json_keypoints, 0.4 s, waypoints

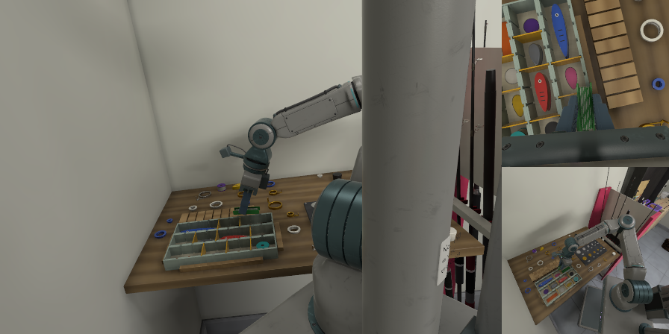R 511 -100 64, 26 25 -93, 71 -70 1, 21. Base. Camera -170 331 485, 77 -53 -35, -60 -79 -12
{"arm": {"points": [480.5, -130.3, 175.7, 496.7, -85.6, 63.6, 526.0, -114.5, 63.9]}, "base": [0.0, 0.0, 0.000]}

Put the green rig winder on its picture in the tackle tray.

{"arm": {"points": [456.9, -143.1, 167.7, 467.8, -97.7, 55.7, 496.8, -119.7, 55.5]}}
